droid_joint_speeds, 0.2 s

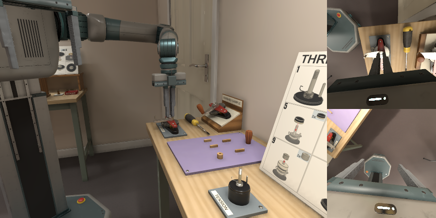R joints 99 20 -80 121 -76 97 -78, 441 -23 286, 0 0 -100, 0 -100 0, 128. L joints 82 71 -99 122 78 -77 -160, 464 395 59, 0 0 -100, 54 84 0, 9. Torso joints 703. Base. Camera 958 -209 289, -64 73 -26, 76 65 -4

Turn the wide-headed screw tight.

[0.00, 0.00, 0.00, 0.00, 0.00, 0.00, 0.00, 0.00, 0.02, 0.01, 0.02, 0.01, 0.03, -0.03, 0.13, 0.81, 0.000, 0.000, 0.000, 0.00]
